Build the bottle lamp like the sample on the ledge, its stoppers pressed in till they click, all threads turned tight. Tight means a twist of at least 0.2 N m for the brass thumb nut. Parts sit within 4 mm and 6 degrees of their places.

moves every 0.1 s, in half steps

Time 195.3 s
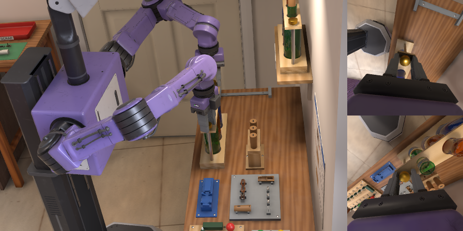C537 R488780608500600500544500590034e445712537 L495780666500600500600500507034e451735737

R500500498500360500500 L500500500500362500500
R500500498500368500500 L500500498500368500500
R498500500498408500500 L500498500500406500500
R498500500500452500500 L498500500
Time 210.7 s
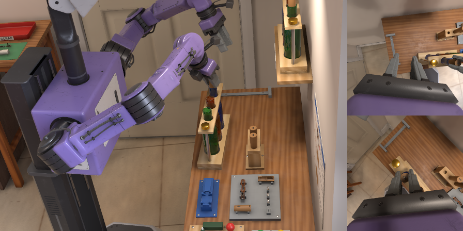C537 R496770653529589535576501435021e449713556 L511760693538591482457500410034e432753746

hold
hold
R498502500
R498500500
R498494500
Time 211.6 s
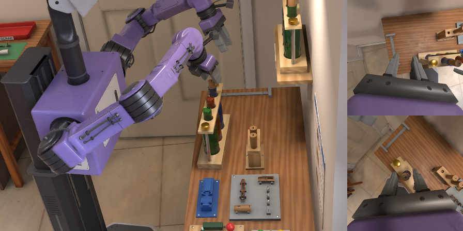C537 R496763652529589535576501435041e448711555 L511760693538591482457500410034e432753746

R511452466
R526480445500498500500
R539512425
R551538412500496500500
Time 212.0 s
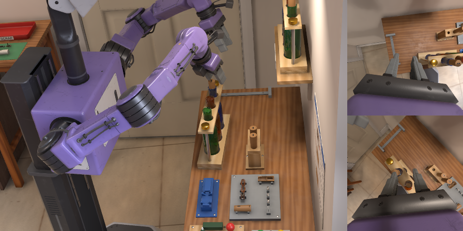C537 R501761642529589535577501436041e447710549 L511760693538591482457500410034e432753746

R557550405498496500500
R558556401498496500500
R558558401498496500500
R556558401500496500500
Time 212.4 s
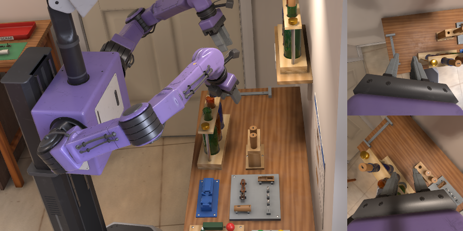C537 R511770626528589536578500438041e448717538 L511760693538591482457500410034e432753746

R556556403500496500500
R553556414500496500500
R545552429498496500500
R535544453
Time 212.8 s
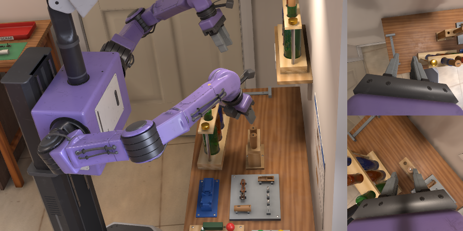C537 R519779611527589536580500440041e448724530 L511760693538591482457500410034e432753746

R523534475
R513522491
hold
hold
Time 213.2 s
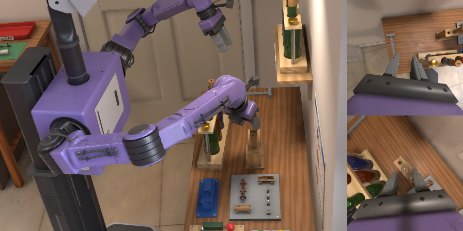C537 R522783609527589536580500440041e449727529 L511760693538591482457500410034e432753746

R500500502
hold
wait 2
R501508502
R504518507
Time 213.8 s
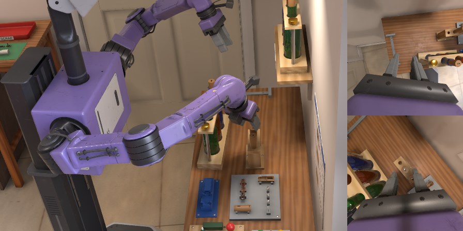C537 R522783610527589536580500440041e449727529 L511760693538591482457500410034e432753746

R509534513
R514544518
R514544518
R511538515
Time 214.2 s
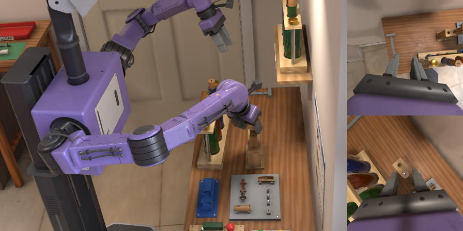C537 R524790612527589536580500440041e452730532 L511760693538591482457500410034e432753746

R508524510
hold
R501504502
R500502500
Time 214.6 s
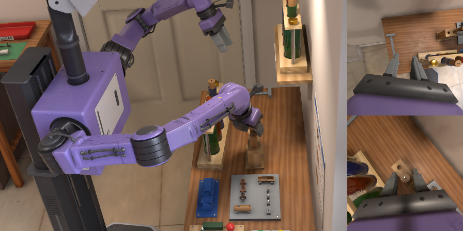C537 R525793614527589536580500440041e452732534 L511760693538591482457500410034e432753746

R500500500502500500460
hold
hold
hold
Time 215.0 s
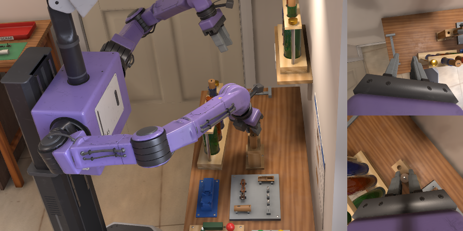C537 R525793614527589536580500440021e452732533 L511760693538591482457500410034e432753746

hold
R500490500
R498474500
R498446500
R498422500
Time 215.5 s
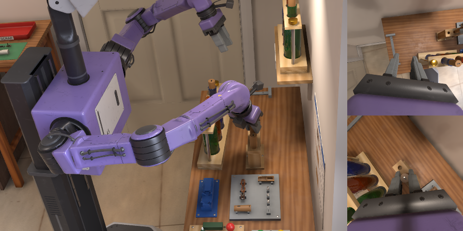C537 R525789614527589537580500440021e452730533 L511760693538591482457500410034e432753746

R500406500
R500402500
R500424500
R500450500
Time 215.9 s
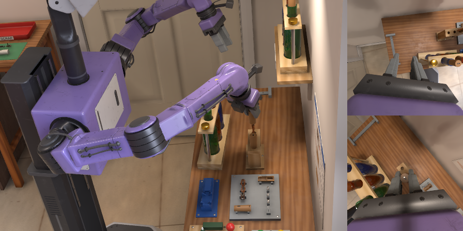C537 R525774614527589536580500440021e450724534 L511760693538591482457500410034e432753746

R500476500
hold
hold
hold
R495494503
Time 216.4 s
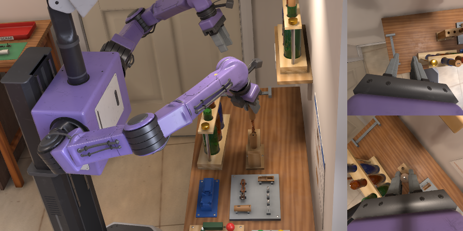C537 R525771614527589537580500440021e450722535 L511760693538591482457500410034e432753746

R490486508
R477468519
R464452530500502500500
R448436543500504500500e481452512
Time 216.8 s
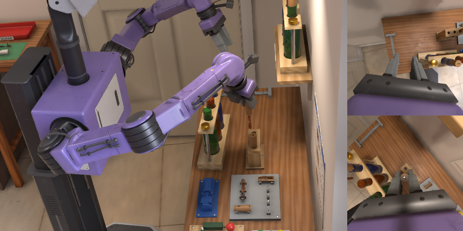C537 R521766616527589536580500440021e449720535 L511760693538591482457500410034e432753746

R436426550500506500500
R427424554
R422428557500504500500
R419436558500504500500
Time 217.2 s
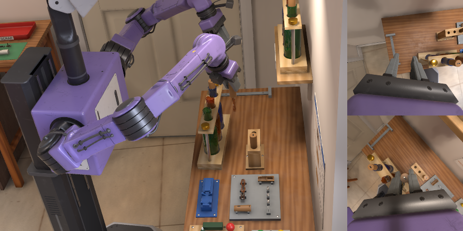C537 R510754625528589536578500437021e445711538 L511760693538591482457500410034e432753746

R419442560500504500500
R425456553500504502500
R435468545500504502500
R455486532
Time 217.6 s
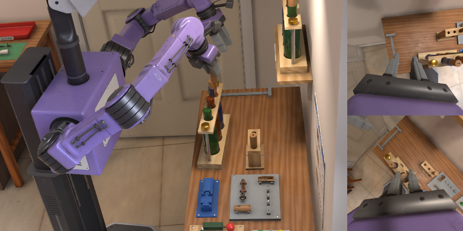C537 R497745635529589534576500435021e442704542 L511760693538591482457500410034e432753746

R472498520500502500500
R488504507
R495504503
hold
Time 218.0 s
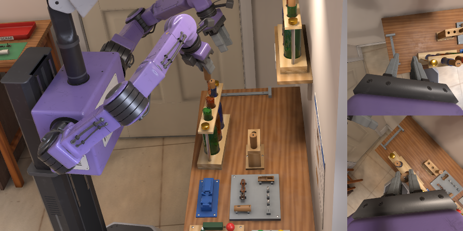C537 R493745637529589534576500435021e441703543 L511760693538591482457500410034e432753746

R500502500
hold
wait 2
R500506500
R500516500
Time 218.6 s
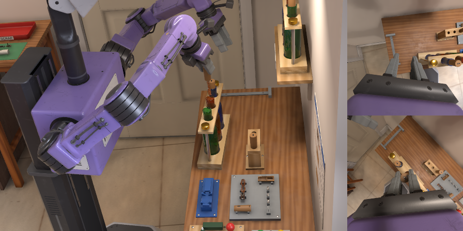C537 R493746637529589534576500435021e441703543 L511760693538591482457500410034e432753746

R500534498500500502500
R500552498
R500568498
R498576500
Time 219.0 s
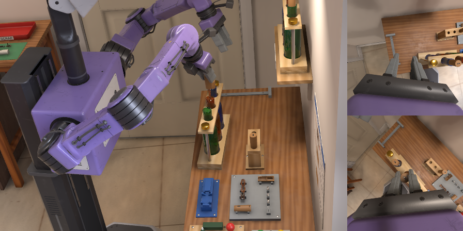C537 R493755637529590534576501435021e443706542 L511760693538591482457500410034e432753746

R500570500
R500560500
R500546500
R500542500
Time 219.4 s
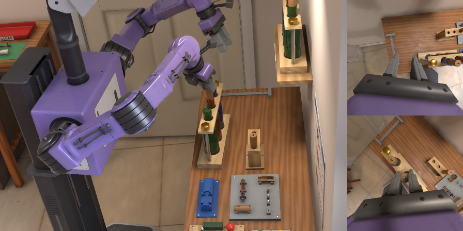C537 R493764637529589534576500435021e445709541 L511760693538591482457500410034e432753746

R500544500
R502542500
R502540500
R502536500
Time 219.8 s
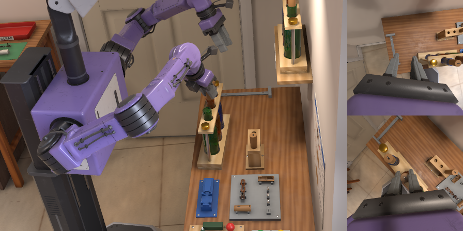C537 R493770637529589534576500435021e446711541 L511760693538591482457500410034e432753746

R502528500
R502524500
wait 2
R502518500
R502512500
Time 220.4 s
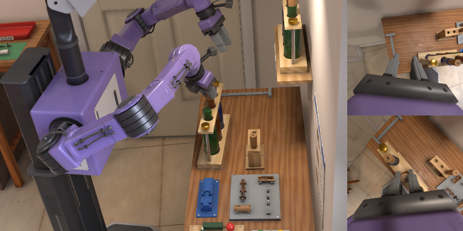C537 R493770637530589535576500435021e447712541 L511760693538591482457500410034e432753746

R502504500
R500496500
R500492500
R498490500
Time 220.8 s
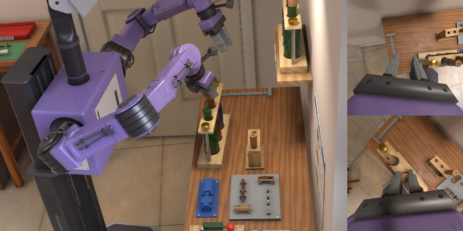C537 R493770637529589534576501435021e446712541 L511761693538591482457500410034e432753746

hold
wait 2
R500498498
hold
hold
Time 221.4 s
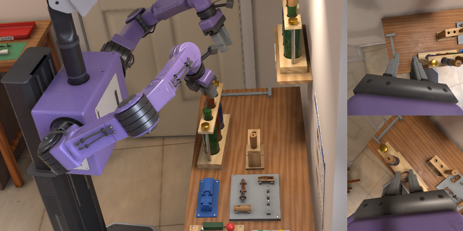C537 R493769637529590534576501435021e446711541 L511760693538591482457500410034e432753746

R498502500
R498506500
R500508500
R500508500500500500517
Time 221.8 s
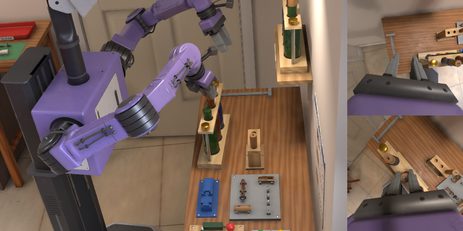C537 R493770637529590534576501435021e446712541 L511760693538591482457500410034e432753746

hold
hold
hold
R500500498
R499492498
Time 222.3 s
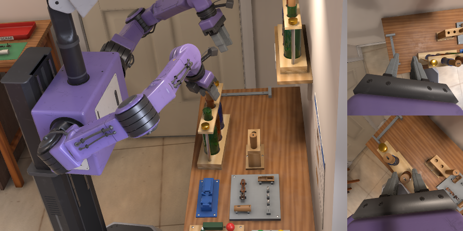C537 R493770637529589534576501435038e447712541 L511760693538591482457500410034e432753746

R499480498
R497456495
R499438489500500500503
R506440475
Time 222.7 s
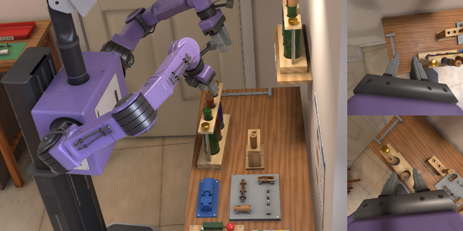C537 R493763636529589534576501435041e445710540 L511760693538591482457500410034e432753746

R520458460498498500500e483486477
R540496440500496500500e492506465
R556528424500494500500
R566552409
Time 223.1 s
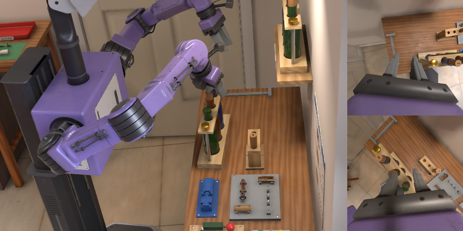C537 R500762626528589535577500437041e443710534 L511760693538591482457500410034e432753746

R572562405500496500500
R572564403498496500500
R571566407498494500500
R565564413
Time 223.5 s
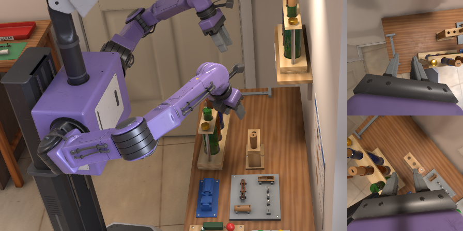C537 R512773609527590535579500439041e444718526 L511760693538591482457500410034e432753746

R560562424500496498500
R546552448
R532542471
R517526488
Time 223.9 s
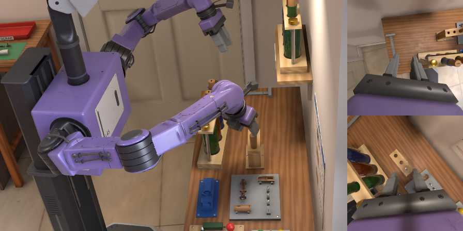C537 R520782601527589536580500440041e445725522 L511760693538591482457500410034e432753746

R507512498
R502504500
hold
R500500500500498500500
hold
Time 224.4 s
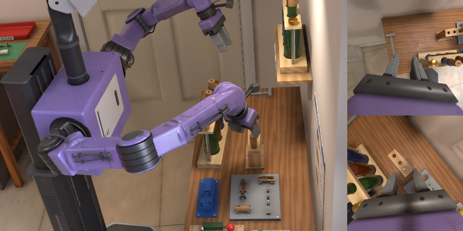C537 R521783601527589536580500440041e446726523 L511760693538591482457500410034e432753746

hold
hold
R501508502
R504516507
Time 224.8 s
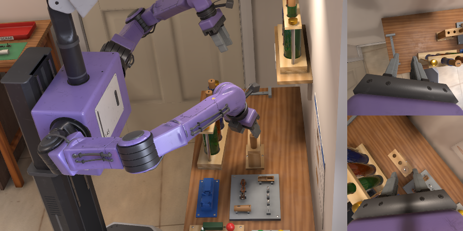C537 R521784601527589536580500441041e446726523 L511760693538591482457500410034e432753746

R509534513
R514544518
R514546518
R511538515
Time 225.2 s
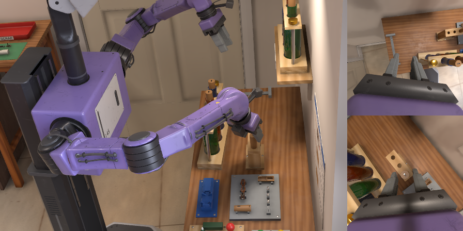C537 R523791604527589536581500441041e448729525 L511760693538591482457500410034e432753746

R506524510
R503512503
R502504500
hold
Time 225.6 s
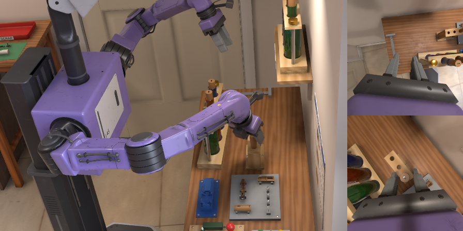C537 R524793604527589536580500441041e449731527 L511760693538591482457500410034e432753746

hold
R500500500500500500460
hold
hold
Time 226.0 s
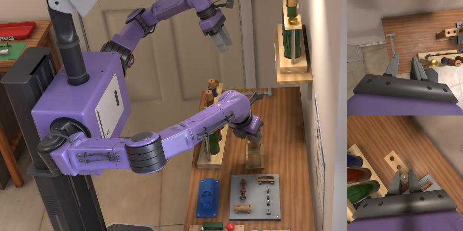C537 R524793604527589536580500441021e450731527 L511760693538591482457500410034e432753746

hold
R498498500
R498488500
R500474500
R500446500
R500422500
